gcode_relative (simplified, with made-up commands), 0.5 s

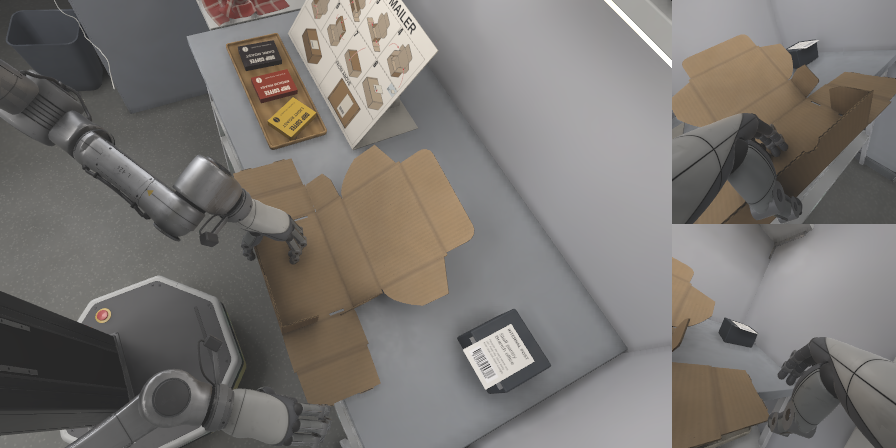R 385 -321 859, 51 -20 -84, 59 -63 51, 49, tips 13 18 134, 25 83 136, 6 83 136, -11 84 131. L 435 -27 822, -12 -20 -97, -94 34 4, 68, tips 12 -8 134, 25 -93 136, 7 -92 134, -11 -93 130. Base. Camera 361 -311 1622, 26 34 -90, 90 -42 10

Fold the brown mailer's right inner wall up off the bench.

T1 G91 G1 X30.2 Y-18.4 Z-37.0 A-5.5 B-5.4 C-6.0 S49.4
T2 G91 G1 X0.0 Y0.0 Z0.0 A0.0 B0.0 C0.0 S67.7
